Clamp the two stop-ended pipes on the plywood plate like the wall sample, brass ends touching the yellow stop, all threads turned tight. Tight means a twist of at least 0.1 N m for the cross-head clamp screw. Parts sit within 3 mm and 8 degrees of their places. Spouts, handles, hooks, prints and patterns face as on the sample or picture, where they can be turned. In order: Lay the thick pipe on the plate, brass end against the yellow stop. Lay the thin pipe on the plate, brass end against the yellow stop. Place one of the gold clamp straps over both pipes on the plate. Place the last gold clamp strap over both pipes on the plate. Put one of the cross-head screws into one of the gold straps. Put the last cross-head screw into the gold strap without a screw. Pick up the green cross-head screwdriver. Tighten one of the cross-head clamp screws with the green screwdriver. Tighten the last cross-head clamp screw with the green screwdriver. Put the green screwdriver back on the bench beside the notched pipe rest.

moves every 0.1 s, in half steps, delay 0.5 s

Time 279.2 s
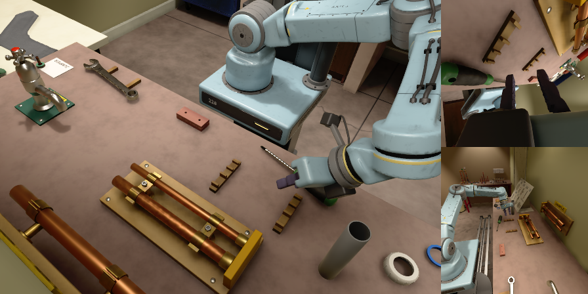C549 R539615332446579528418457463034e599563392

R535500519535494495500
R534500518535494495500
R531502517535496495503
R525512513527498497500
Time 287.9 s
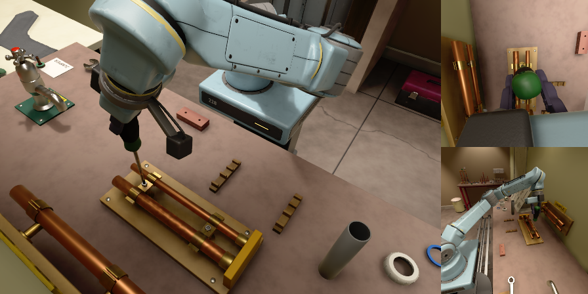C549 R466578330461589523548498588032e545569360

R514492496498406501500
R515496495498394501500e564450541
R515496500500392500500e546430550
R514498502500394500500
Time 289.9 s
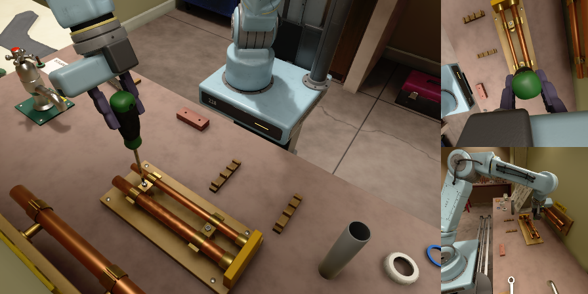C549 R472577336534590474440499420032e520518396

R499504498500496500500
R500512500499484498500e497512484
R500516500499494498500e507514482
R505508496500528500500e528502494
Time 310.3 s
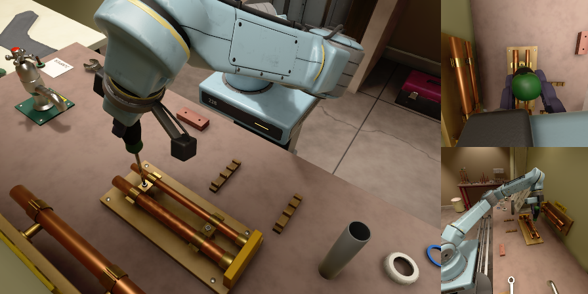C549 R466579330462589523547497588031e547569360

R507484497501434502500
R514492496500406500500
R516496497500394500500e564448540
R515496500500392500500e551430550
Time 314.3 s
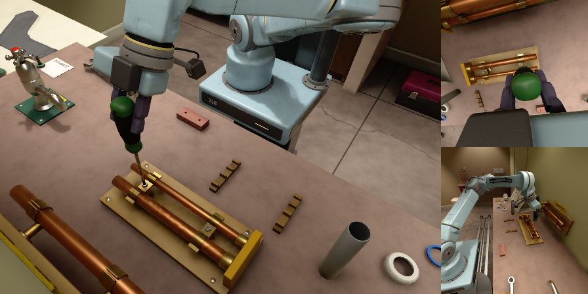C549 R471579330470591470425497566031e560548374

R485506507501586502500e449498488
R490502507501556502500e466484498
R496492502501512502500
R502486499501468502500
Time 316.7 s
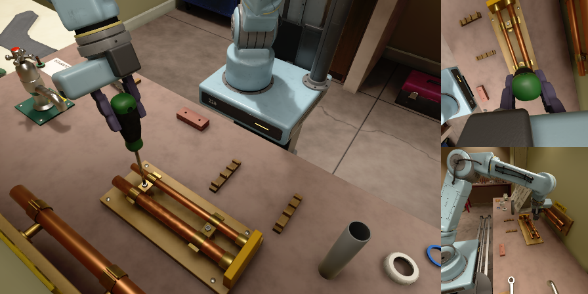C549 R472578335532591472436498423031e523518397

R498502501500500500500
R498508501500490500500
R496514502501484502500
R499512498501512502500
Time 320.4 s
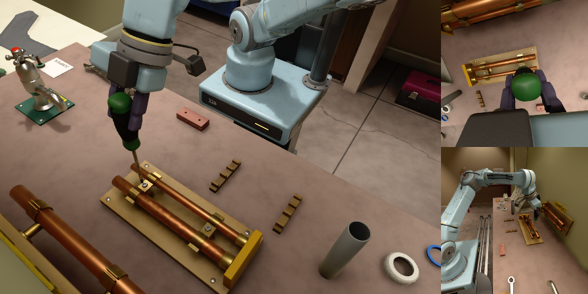C549 R471577330476591466415497552031e557537382

R495500513500396500500
R493500514500400500500
R494502511499416498500
R494502507499434498500e458518479
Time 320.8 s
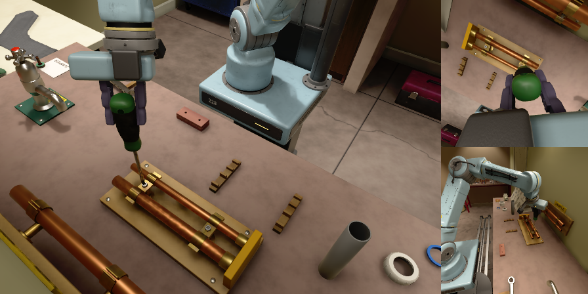C549 R473578332502591458401497488031e543522393

R495502504498464501500e484514483
hold
hold
hold
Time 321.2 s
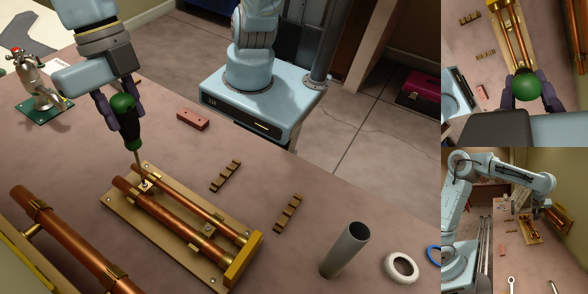C549 R472578335531591472436498423031e522518396

R500510500500490500500
R500518500500484500500
R501514497502512499500
R506512493503550501500
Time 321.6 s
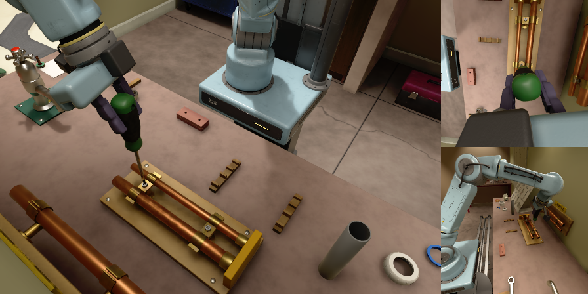C549 R471578337539591483463498407031e516521394

R510512487503582501500
R509512485503602501500
R505512482503608501500
R503512483504608500500
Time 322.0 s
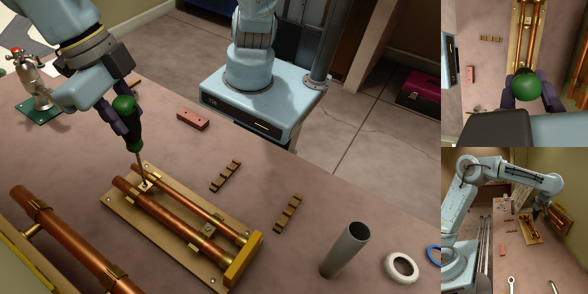C549 R471579337540591485469498405031e515521393

R499512483504606498500
R497512484502602499500e600578440
R495512485502600499500
R493512485503598501500
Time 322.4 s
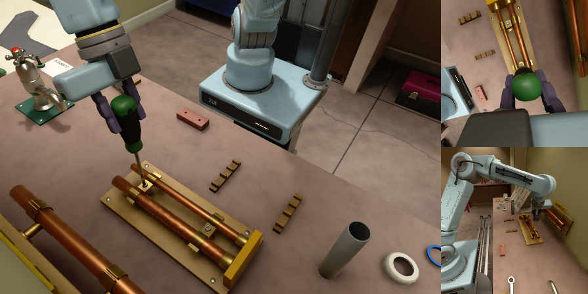C549 R472579335526590466424497435031e528520394

R491512489502592499500
R489510490500580500500e526594445
R492508492501556502500e513572459
R496508495501524502500
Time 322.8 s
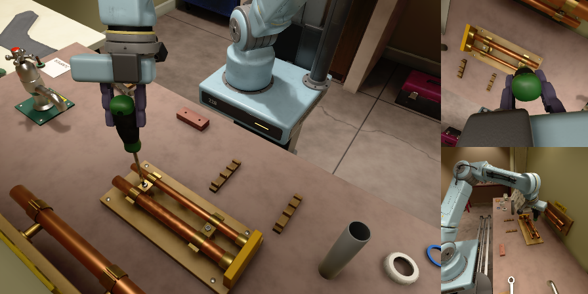C549 R472579332494590458400497509031e550530385

R497508499498508501500
hold
hold
R494508496500524500500
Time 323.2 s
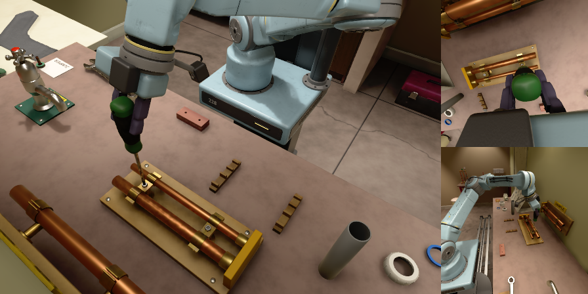C549 R471579330469591472428497570031e561550373

R489508496500552500500
R486506498501576502500
R485506500499590503500e468574457
R483506501501598502500e449564459
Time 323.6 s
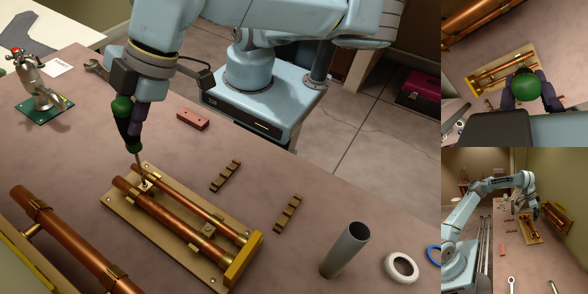C549 R471579329466591476436497577031e561554371

R484508503501596502500e443538471
R487508506501584502500e449510483
R490508507501564502500e461502491
R494506505501536502500e479502496
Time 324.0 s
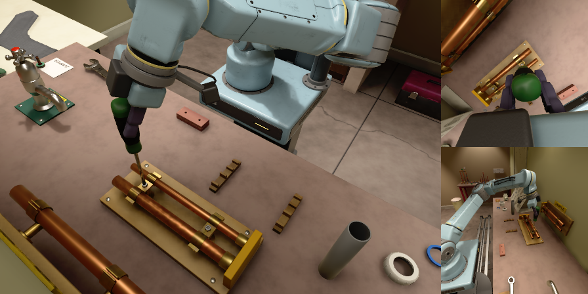C549 R469579329460591489466497594031e559561366

Re492504497
hold
hold
R500494500501488502500
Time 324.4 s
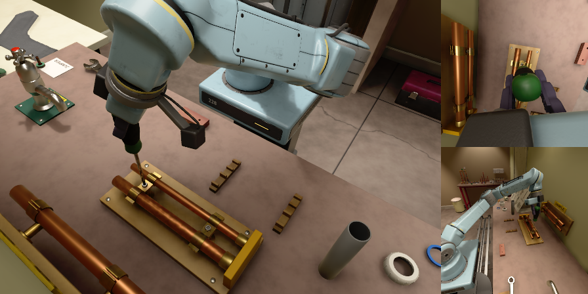C549 R466579330461590517534497594031e548569360

R501486497501468502500
R507484497500436500500
R513492494500406500500
R517496495498394501500e565454539
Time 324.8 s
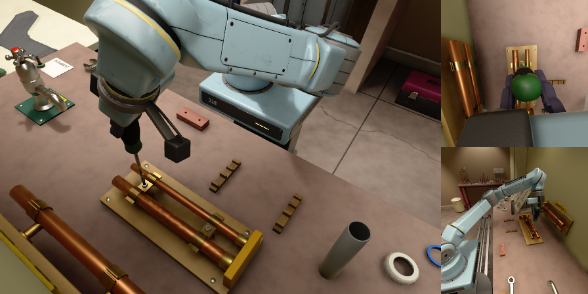C549 R466579330464590523548497588031e545568360

R517496499498394501500e550436548
R514498502500396500500e530416557
R515498504500398500500e506402563
R514498507498400501500e483396569
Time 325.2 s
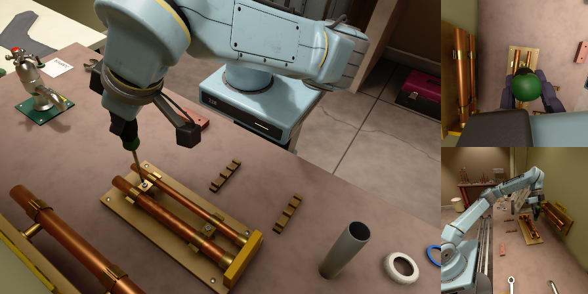C549 R466577330459590513524496597031e550565362

R513498510498402501500e459396571
R509498511500402500500e435402570
R506500513500398500500e413412565
R503500516500396500500
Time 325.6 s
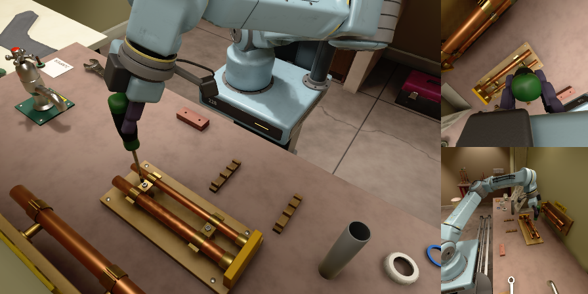C549 R469577329463591480446497584031e560551372

R503500516500398500500
R499500513498398501500
R495500513498398501500
R495500513500406500500e424510492
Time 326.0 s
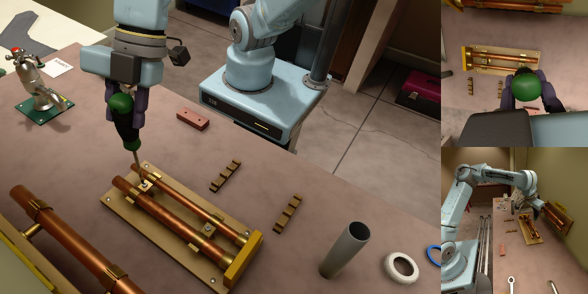C549 R472578331487591460403497524031e552529387

R493502510500420500500e446520478
R494504507499440498500
R497502503499470498500
hold
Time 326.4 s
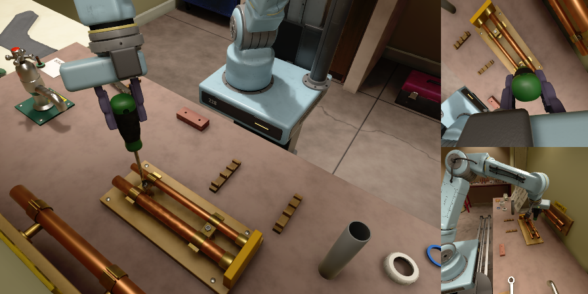C549 R473578334520591464415498448031e530518397

R502500499
hold
hold
R498508501500488500500
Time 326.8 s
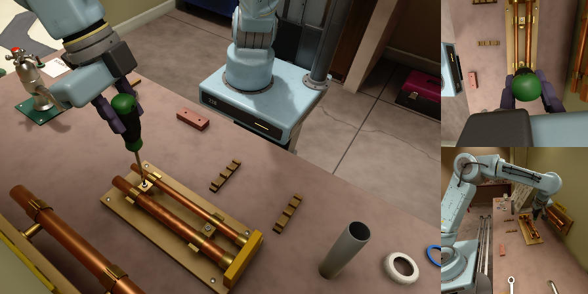C549 R471578336538591482460498408031e517520394

R498516501501482502500
R500512500501510502500
R505512496501544502500
R507512490503570501500
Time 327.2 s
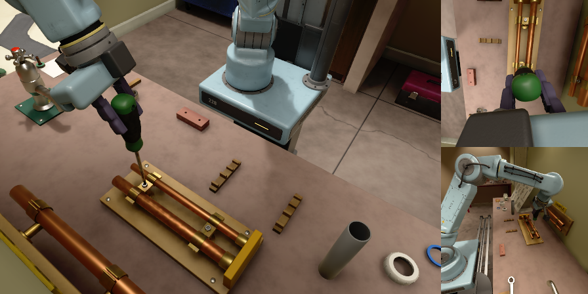C549 R471578336539591483463498407031e516521394

R508512488504586500500
R507512486504594500500
R505512487504596500500
R502512486504596500500
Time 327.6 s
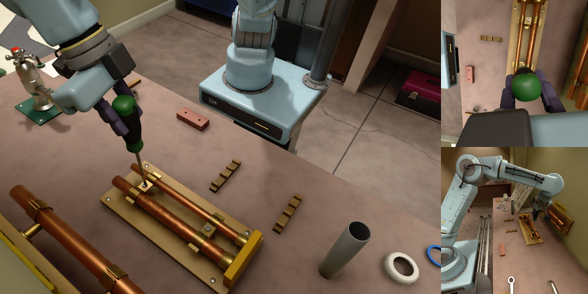C549 R471579336539590483465498406031e516521394

R500512485504596498500
R497512484504596498500e595576443
R495510485502598499500e586594433
R492510488503596501500e568604432
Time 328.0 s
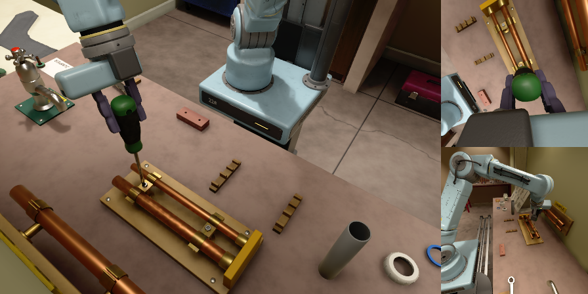C549 R472579334522590464418497443031e530520394

R491510489503594501500e549606437
R490510491503582501500e527594447
R490504493499562503500e511570460
R492504497499534503500
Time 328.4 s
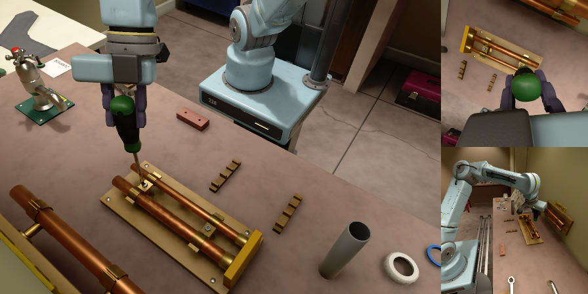C549 R472579332493591458401497511031e550530386

R497504497499514503500
R497504499
hold
R497504499499504503500
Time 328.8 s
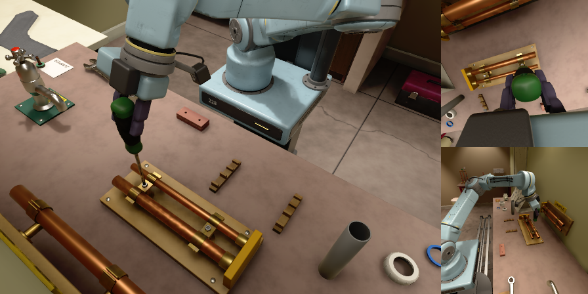C549 R471580330468591473430497571031e561550373

R495504498499524503500
R490504498499548503500
R487504499499570503500e482562464
R485504500499586503500e464566459
